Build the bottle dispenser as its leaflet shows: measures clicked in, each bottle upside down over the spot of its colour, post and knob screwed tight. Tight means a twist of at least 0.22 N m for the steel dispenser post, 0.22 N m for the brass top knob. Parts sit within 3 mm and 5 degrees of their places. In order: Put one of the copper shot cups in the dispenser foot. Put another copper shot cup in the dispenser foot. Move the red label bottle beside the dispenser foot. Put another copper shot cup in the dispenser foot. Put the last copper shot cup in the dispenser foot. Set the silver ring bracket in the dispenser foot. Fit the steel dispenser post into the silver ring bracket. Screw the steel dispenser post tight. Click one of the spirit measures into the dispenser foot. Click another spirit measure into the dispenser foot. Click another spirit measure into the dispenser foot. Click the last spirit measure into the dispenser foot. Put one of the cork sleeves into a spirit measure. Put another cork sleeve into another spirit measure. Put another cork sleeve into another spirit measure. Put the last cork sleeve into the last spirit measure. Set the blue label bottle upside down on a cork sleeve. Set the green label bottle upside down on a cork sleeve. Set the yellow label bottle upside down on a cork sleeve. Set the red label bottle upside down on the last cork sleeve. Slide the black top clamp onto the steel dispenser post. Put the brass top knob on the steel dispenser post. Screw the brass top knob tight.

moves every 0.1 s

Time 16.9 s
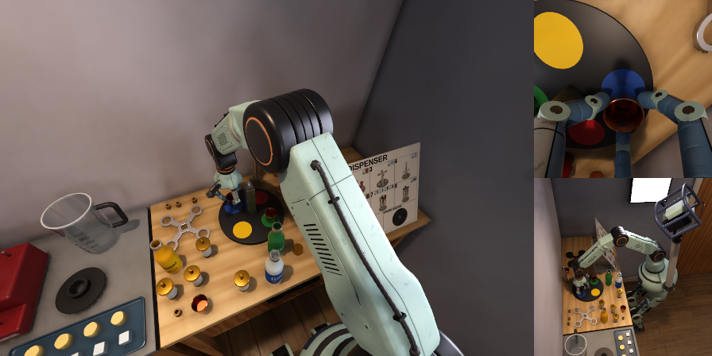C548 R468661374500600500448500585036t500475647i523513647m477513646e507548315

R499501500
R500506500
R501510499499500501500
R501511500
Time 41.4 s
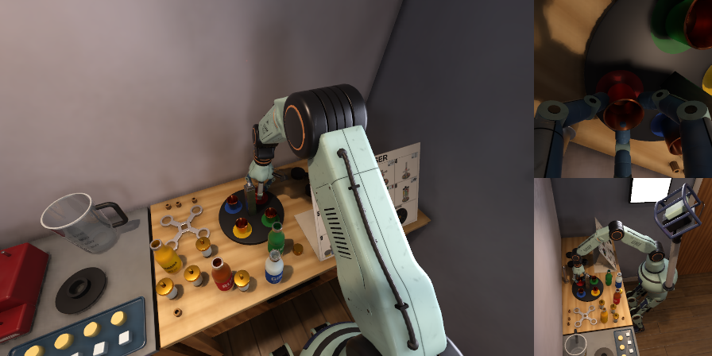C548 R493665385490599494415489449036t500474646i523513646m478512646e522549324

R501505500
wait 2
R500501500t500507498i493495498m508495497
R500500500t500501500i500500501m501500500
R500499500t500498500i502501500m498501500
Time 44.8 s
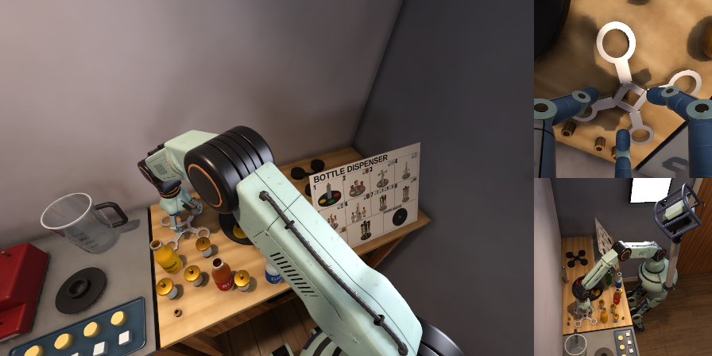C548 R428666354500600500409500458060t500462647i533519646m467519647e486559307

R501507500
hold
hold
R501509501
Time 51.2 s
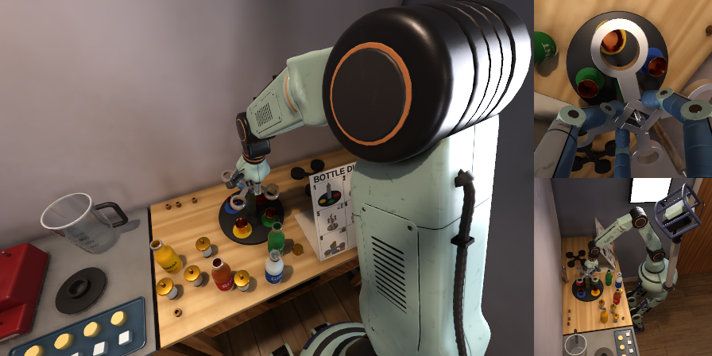C548 R488632362490599513463485591030t500493644i527515646m473515646e527520291

R497501501
hold
R499500500499500499500
R500500500499500497500
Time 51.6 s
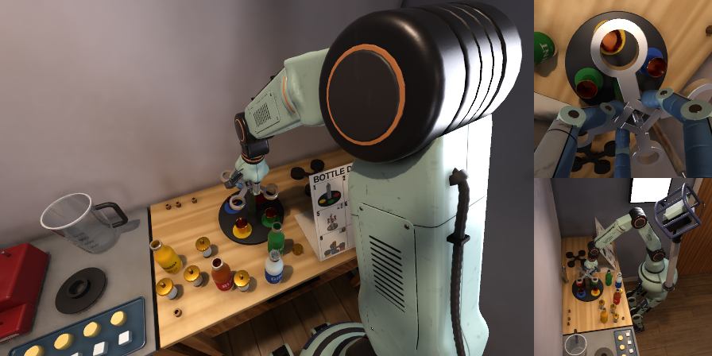C548 R487633362491599512462486592030t500492644i527515646m473515646e526521292

R500501500
R500500500500500499500
hold
hold
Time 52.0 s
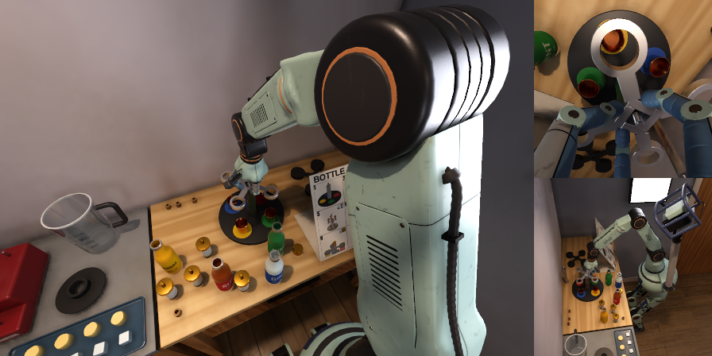C548 R488633362493599511462487592030t500492644i527515646m473515646e526521293

R500501500498499498500
R500502500497499496500
R500502500498500496500t499512493i471489486m530488485
R500502500
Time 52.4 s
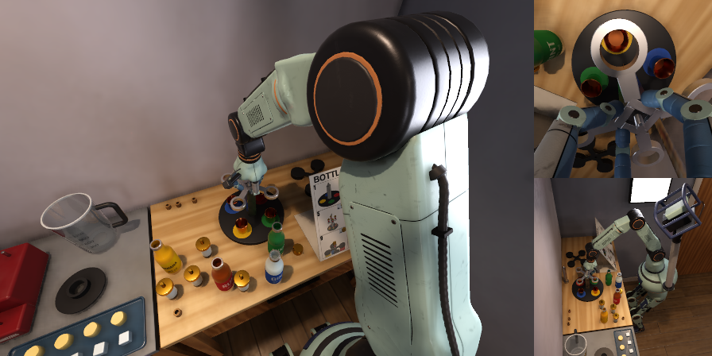C548 R488634362498600508461491592030t500492644i527515646m473515646e525522294

R500501500500498500500
R500500500500497500500
R500499500500498500500
hold
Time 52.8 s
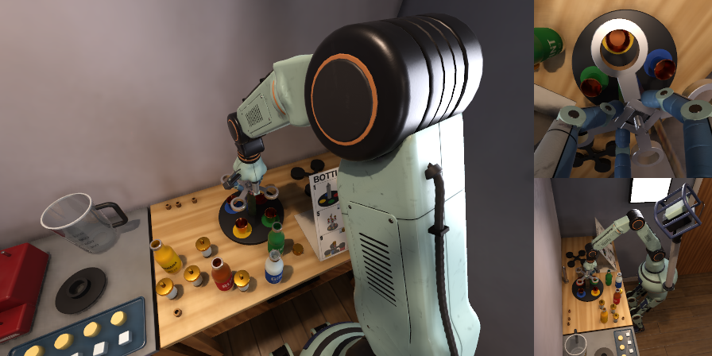C548 R488634362498600508459492591030t500492644i527515646m473515646e524523295

hold
Rt500506497i484494494m516494494
Rt500499500i499500500m501500500
R500498500t500498500i502501500m498501500
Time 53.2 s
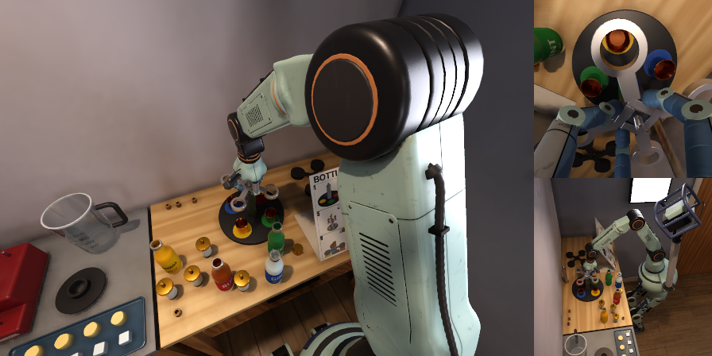C548 R488634362498600508459492591033t500491645i528516646m472516646e524523295

R500497500t500496500i503502500m497502500
R500490502t500483501i508505500m492505500
R500482506t500475501i513508500m487508500
R500474520502500501500t500478501i508505500m492505500
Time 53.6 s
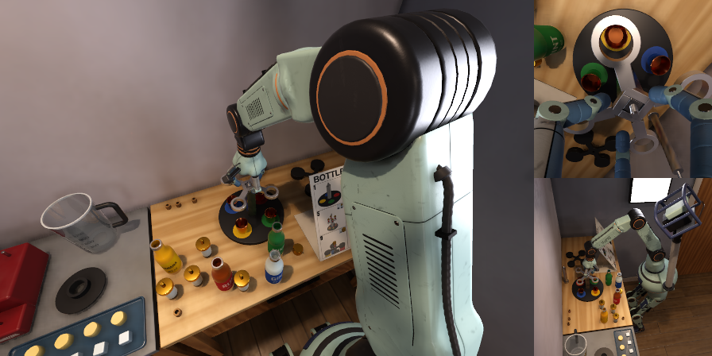C548 R488629364497600508459491591061t500471646i538522646m462521646e525522294

R500470536504499502500i501501500m499501500
R502475550505499503500i495497500m505497500
R503483560506500503500i493496500m507496500
R504494564506500503500
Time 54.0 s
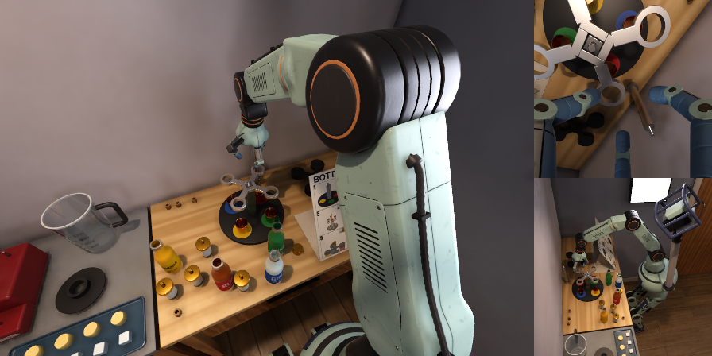C548 R489619387493599516459483589061t500464646i534520646m466519646e525526300

R504503563506500503500
R503513559505500502500
R501519550
R500519531502500500500
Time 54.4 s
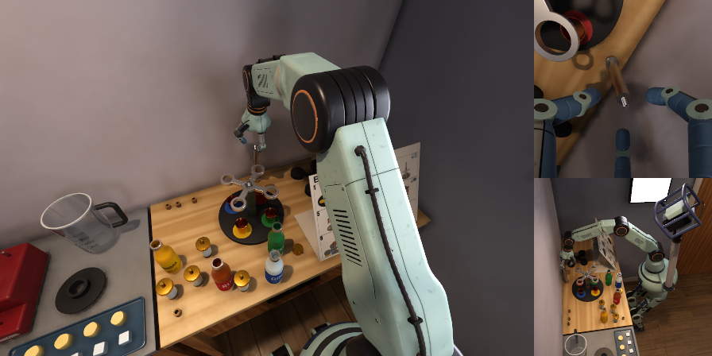C548 R490624410491598520459479589058t500464646i532519646m468518646e523540317

R500515513
R500508503
hold
R500501500
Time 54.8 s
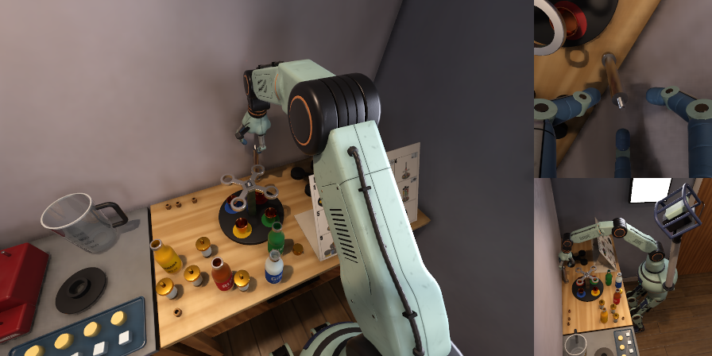C548 R490627412491597521459477588058t500463646i532519646m468518646e523544320

hold
R500502500t500505500i496497500m505497500
R500513500t500501500i498499500m502499500
R501525500t500508498i489494497m511494497
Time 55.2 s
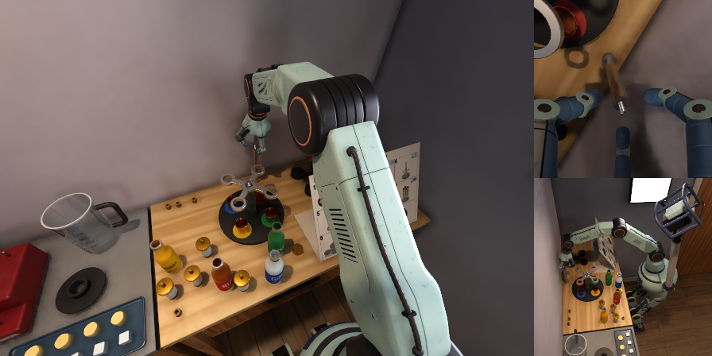C547 R490631412491597521459477588052t500466646i530517646m471517646e522544320

R501527500t500504500i496498500m504498500
R500521500t500503501
R500511500t500502502i499499502m501499502
R500504500t500502500i498498500m503498500
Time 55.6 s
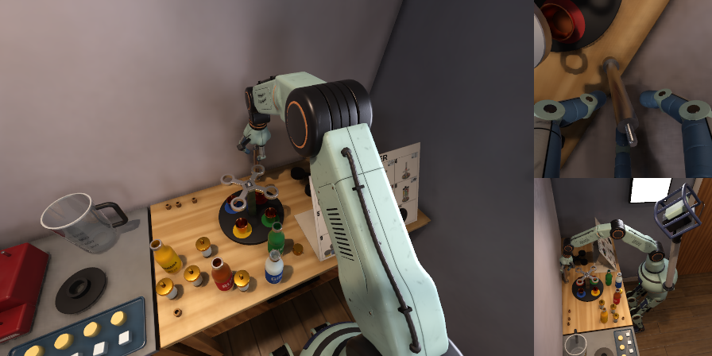C548 R490638412491597521459477588042t500471647i525515646m475514647e522547322

Rt500511496i486492495m515492494
Rt500505499i496498499m505497499
Rt500502501i499500501m501499501
Rt500500502i501501503m499501503
Rt500502501m501499502
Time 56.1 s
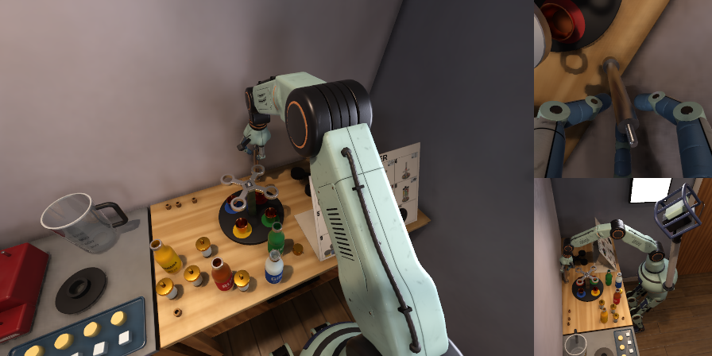C548 R490638412491597521459477588030t500477646i520512646m481511646e522547322

Rt500504501i497498501m503498501
Rt500505500i496497500m504498500
Rt500505500i495497500m505497500
Rt500506500i495497500m505497500
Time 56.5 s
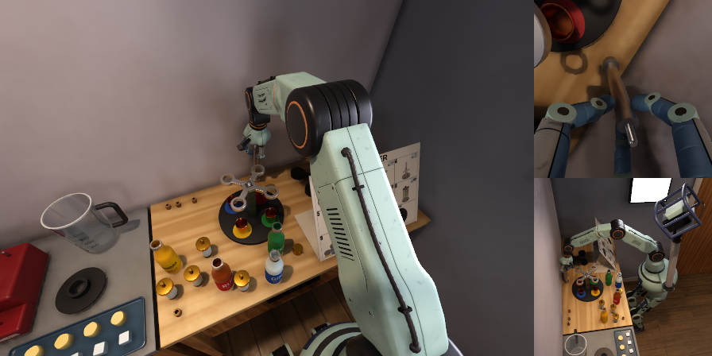C548 R490638412491597521459477588021t500482647i517509647m484509647e522547322

Rt500505500i499500500m501500500
Rt500507496i489494494m511494494
Rt500514491i480488487m521488486
R500499500t500520487i472484480m528484479
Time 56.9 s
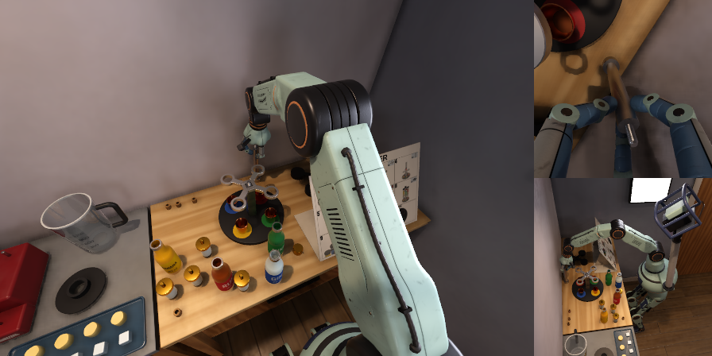C548 R490639412491597521459477588017t500484646i515509647m486508647e522547322

R502489499500499500500t500520489i474485482m527485481
R506476497501496500500
R513459494501485500500m526485482
R518448492500472500500i474486482
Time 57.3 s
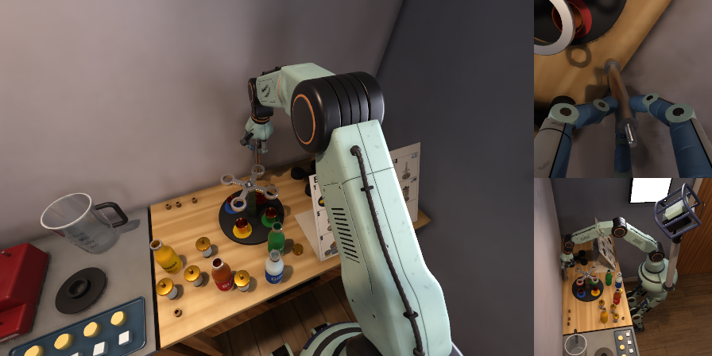C548 R493629410489597521450477583016t500485646i515508646m487508646e525542318

R519448492499463500500
R517454493499457500500
R516457493500453500500
R516457492500451500500
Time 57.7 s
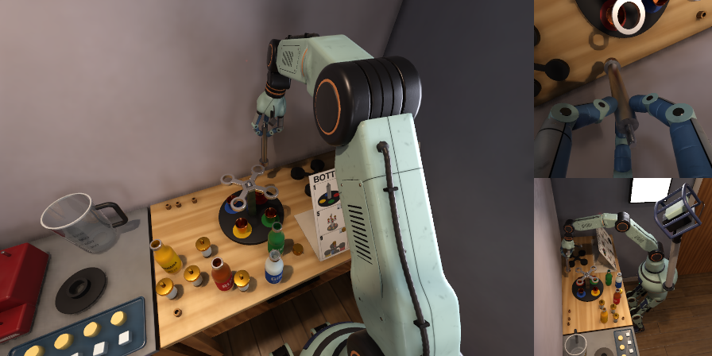C548 R500608407480597511411477540016t500485646i515508646m486507646e531537316

R515456490500450500500
R513457487500451500500
R510459482500451500500
R507461477499450499500
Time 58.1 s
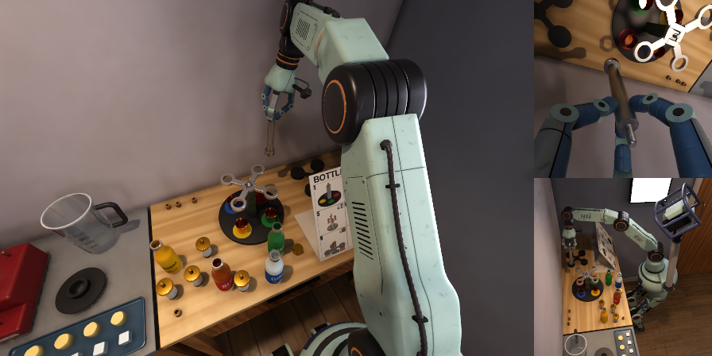C548 R506590400478597496407478470016t500485646i515508646m486507646e534538318

R500467470499450499500
R492474464499451500500
R484480461500451500500i473487482m526486482
R477487461500451499500
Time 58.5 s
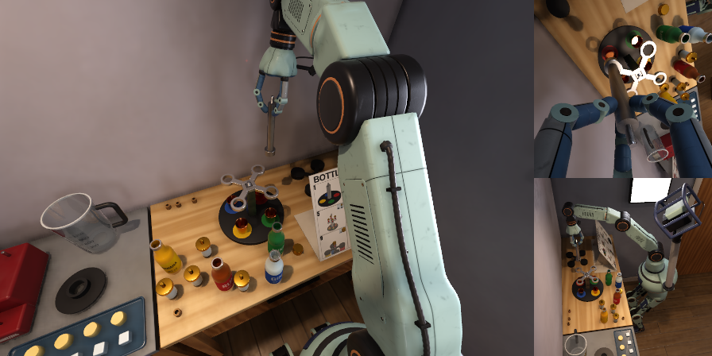C548 R503578386488598483451479415016t500485646i515508646m486507646e531535314

R469494462499451499500
R465502464499454500500
R468513470499463500500
R475522476500476500500
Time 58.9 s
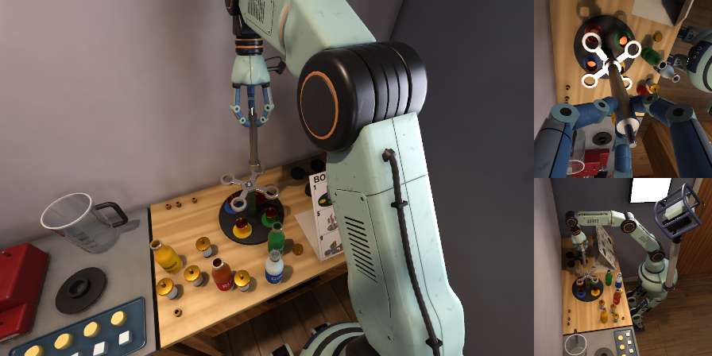C548 R490579371502598479513478403016t500485646i515508646m486508646e523530306

R485526485500487500500
R494524493500495500500
R499515499
hold
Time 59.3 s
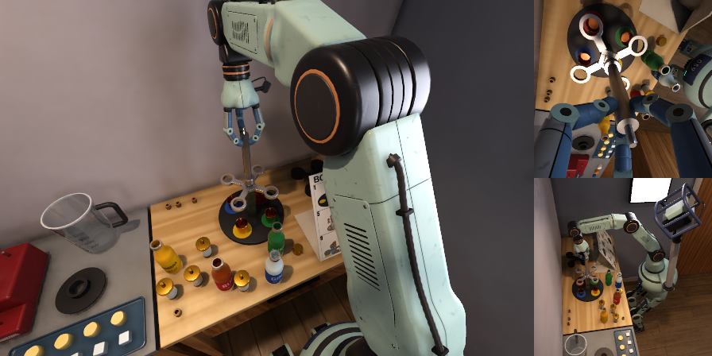C548 R486589366506598479525478406016t500485646i515508646m486508646e522528302

R500499500
hold
hold
hold
R500501500501500500500
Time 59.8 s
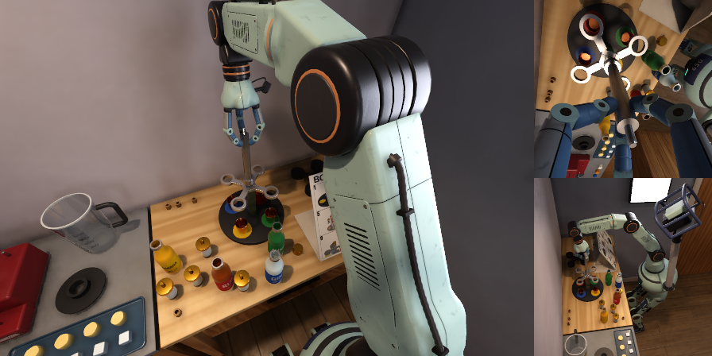C548 R486589367505598479525478406016t500485646i515508646m486508646e522528302

R500502500503500500500
hold
R500500500
hold
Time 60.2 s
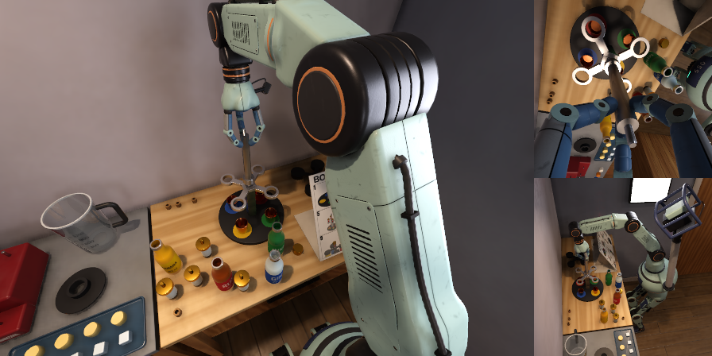C547 R486590367505598482525481405016t500485646i515508646m486508646e522527301

hold
R500500500
R499501500501500500500
R499503500
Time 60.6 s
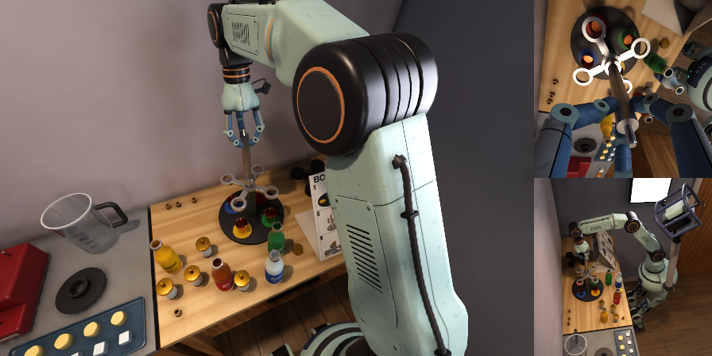C548 R486590367505598482525481405016t500485646i515508646m486508646e522527301

R500503500
R501502500
R500503500
hold
R500503500
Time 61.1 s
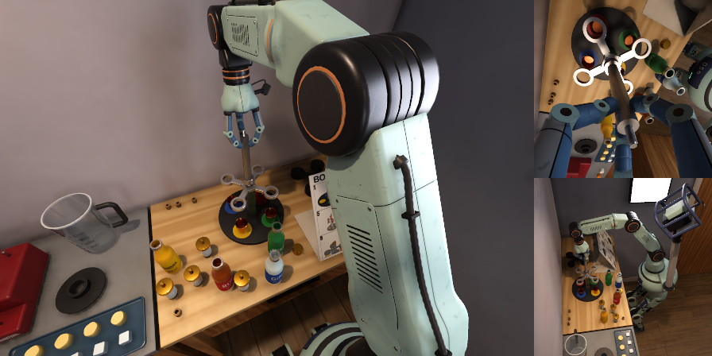C547 R486591367505598483525482405016t500485646i515509646m486508646e522527301

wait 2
R500500500t500518490i473487482m527487482
R500498500
R500498500
hold
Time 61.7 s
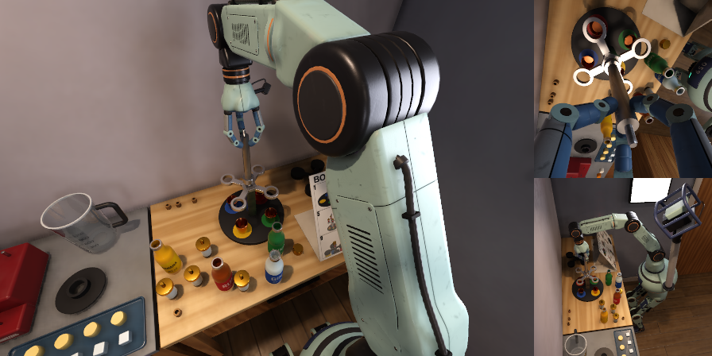C548 R486590367505598482525482405016t500485646i515509646m487508646e522527301

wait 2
R500500500
hold
R500501499
R500502499
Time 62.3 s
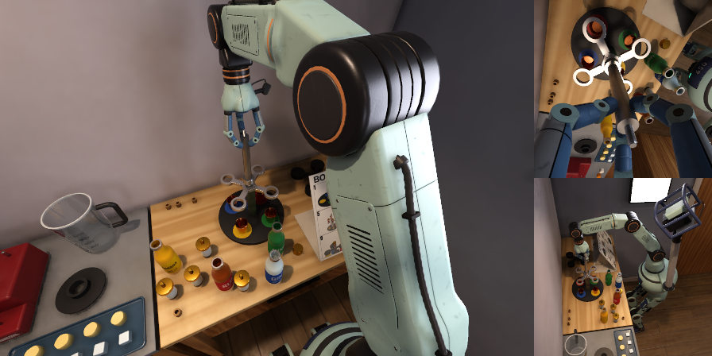C548 R486591367505598482525482405016t500485646i515509646m487508646e522527301

R500502500
hold
R500501500
hold
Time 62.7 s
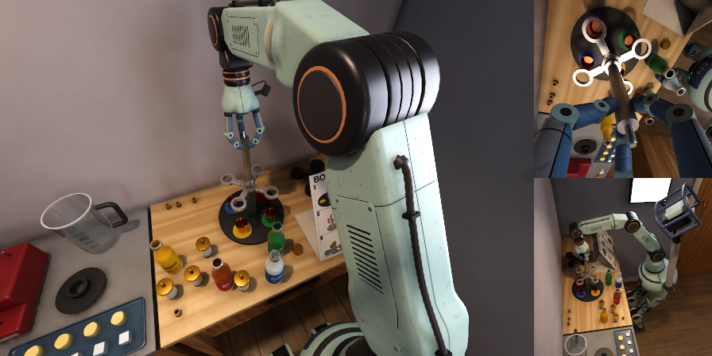C548 R486592367505598482525482405016t500485646i515509646m487508646e522527301

hold
hold
R500502500
R500505500
R500505500
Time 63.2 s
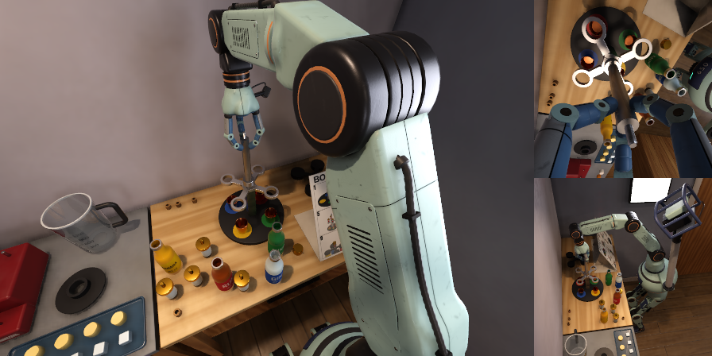C548 R486593367505598482525482405016t500485646i515509646m487508646e522527301

R500504500500503500500
R501502500500520500500
R501501500499538500500
R502501500499546500500
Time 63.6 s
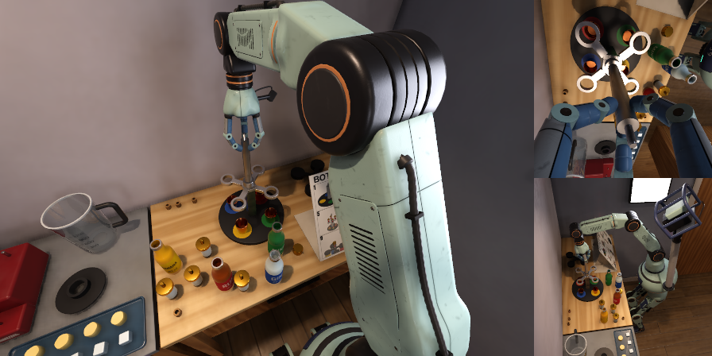C548 R486594367500598481497481402016t500485646i515508646m487508646e524527301

R502501500500548500500
R502501500500548499500
R501501499499548500500
R501501499499548500500
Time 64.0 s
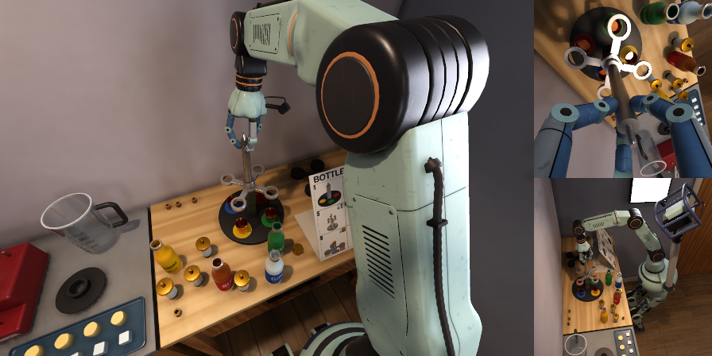C548 R486594367488598486433481428016t500485646i515508646m487509646e528523297

R501501499500548500500
R501501499500548499500
R501501498500548499500i472488482m526485482
R500501498500548500500
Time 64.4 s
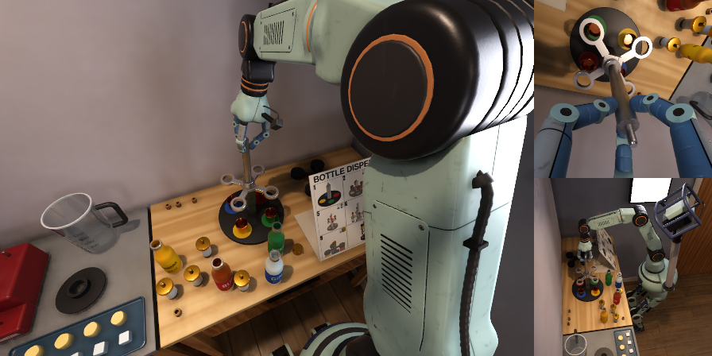C547 R486594367482598498402482489016t500485646i515508646m487509646e531518289

R500501498500548500500
R499501499499548500500
R499501499499548500500
R499501499500548500500
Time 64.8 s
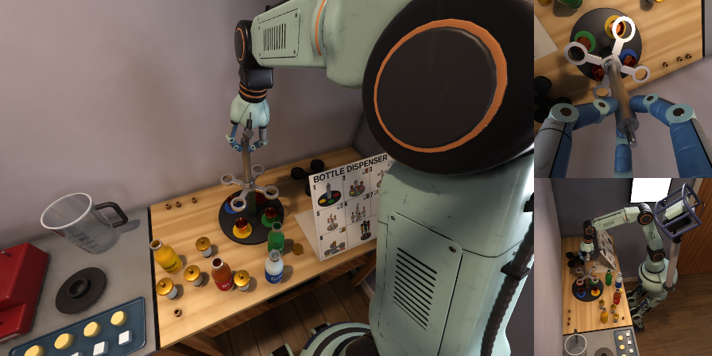C547 R486594366484598510420481557016t500485646i515509646m487508646e533516283

R499501499500548500500
R499501499500548500500
R498501499499548500500
R498501500499548500500
